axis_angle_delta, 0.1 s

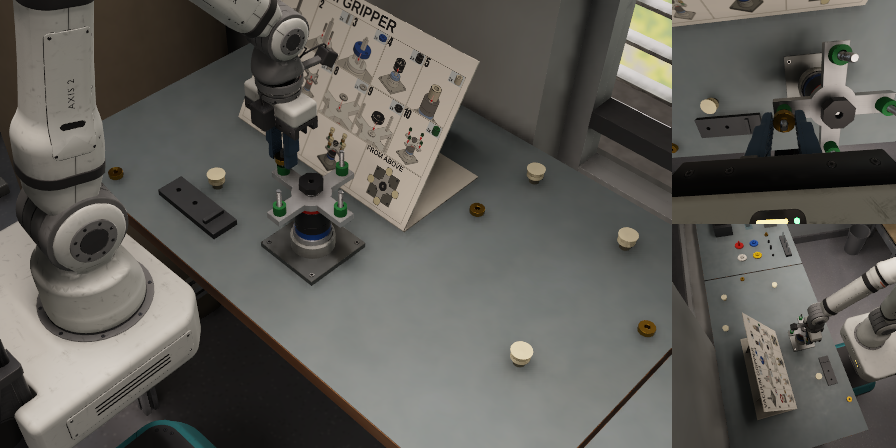R 398 -39 156, 0 0 -100, -3 -100 0, 25. Base. Camera -301 -833 1068, 50 49 -71, 70 -72 0

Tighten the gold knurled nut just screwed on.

position: -0.1 0.0 0.0; rotation: -0.01 0.01 -1.00 28.8; gripper: 1.3
base: 0.0 0.0 0.0
